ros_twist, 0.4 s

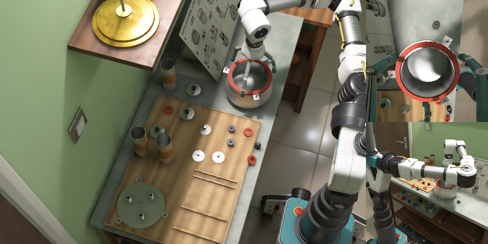R 414 -332 121, 0 1 -100, -84 55 0, 173, tips 0 -93 200, 80 47 200, -80 47 200. Base. Camera 279 739 1747, 17 -44 -88, -96 -29 -4

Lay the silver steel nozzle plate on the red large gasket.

twist: {linear: {x: -0.002, y: -0.001, z: 0.070}, angular: {x: 0.00, y: 0.00, z: 0.00}}
gripper: {position: 0.174}
thumb: {thumb_x: 0.000, thumb_y: 0.000, thumb_z: 0.000}
index: {index_x: 0.000, index_y: 0.000, index_z: 0.000}
middle: {middle_x: 0.000, middle_y: 0.000, middle_z: 0.000}
cmd_vel: {linear: {x: 0.000, y: 0.000}, angular: {z: 0.000}}
